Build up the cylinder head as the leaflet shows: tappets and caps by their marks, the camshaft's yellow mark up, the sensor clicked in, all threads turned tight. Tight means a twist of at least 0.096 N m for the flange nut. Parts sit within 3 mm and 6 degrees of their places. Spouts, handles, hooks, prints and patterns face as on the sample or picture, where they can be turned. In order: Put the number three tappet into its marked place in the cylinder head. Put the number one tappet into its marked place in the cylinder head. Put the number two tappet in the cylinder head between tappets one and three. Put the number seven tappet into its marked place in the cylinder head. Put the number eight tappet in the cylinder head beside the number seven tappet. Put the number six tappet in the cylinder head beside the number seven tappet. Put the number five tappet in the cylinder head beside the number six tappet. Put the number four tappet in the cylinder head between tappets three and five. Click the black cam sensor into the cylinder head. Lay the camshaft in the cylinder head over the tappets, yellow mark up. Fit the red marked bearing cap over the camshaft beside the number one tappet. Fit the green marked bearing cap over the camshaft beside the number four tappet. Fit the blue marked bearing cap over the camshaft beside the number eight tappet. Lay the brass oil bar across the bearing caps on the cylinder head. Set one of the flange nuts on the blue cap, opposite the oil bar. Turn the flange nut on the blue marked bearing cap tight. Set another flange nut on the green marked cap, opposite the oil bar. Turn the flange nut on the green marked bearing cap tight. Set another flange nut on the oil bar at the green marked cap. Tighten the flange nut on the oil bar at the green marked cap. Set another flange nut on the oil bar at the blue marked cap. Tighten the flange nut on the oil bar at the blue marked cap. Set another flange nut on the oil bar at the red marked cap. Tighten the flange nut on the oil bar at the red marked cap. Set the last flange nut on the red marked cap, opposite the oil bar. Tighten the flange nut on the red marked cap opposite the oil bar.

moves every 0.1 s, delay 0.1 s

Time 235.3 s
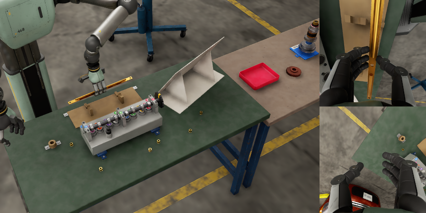C545 R351776483500600500528500596045t500468645i523531647m500531647r477531647e285693516 L417831609501600498445502584014t500516644i523484646m500484646r477485647e457734661

L516470468500501500500e500470496
L517472466500501499500
L518474465500502499500e496478491
L519477463e494475488
L519479462500501500500e494480489
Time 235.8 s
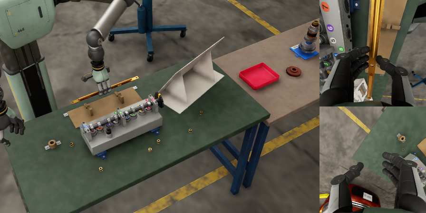C545 R351775483500600500528500596045t500468645i523531647m500531647r477531647e285693516 L426815591502600498448503585014t500516644i523484646m500484646r477485647e454718652

L520482462500501500500e494489488
L521485461499501499500e493493486
L522488460499501499500e489489481
L522492459500501499500e485489476
L522495458500501499500e484495475
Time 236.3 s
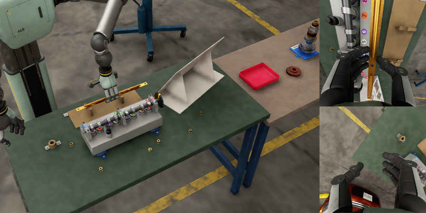C545 R351776483500600500528500596045t500468645i523531647m500531647r477531647e285693516 L438806570501600498449502586014t500516644i523484646m500484646r477485647e448710639

L522499458499501499500e482503472
L520504463499501499500
L517508469
L511511480
L504512491
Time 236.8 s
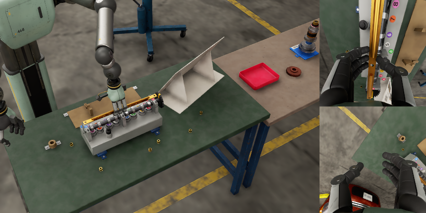C545 R351776483500600500528500596045t500468645i523531647m500531647r477531647e285693516 L448808550501600498450502587014t500516644i523484646m500484646r477485647e435712620

L501508498
L500503499
L499500499
hold
hold
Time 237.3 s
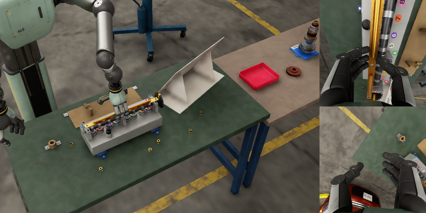C545 R351776483500600500528500596045t500468645i523531647m500531647r477531647e285693516 L449811549501600498450503587014t500516644i523484646m500484646r477485647e432716618

hold
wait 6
L498503500501500499500
L498506500501501498500
L498507499
L499506499500500498500
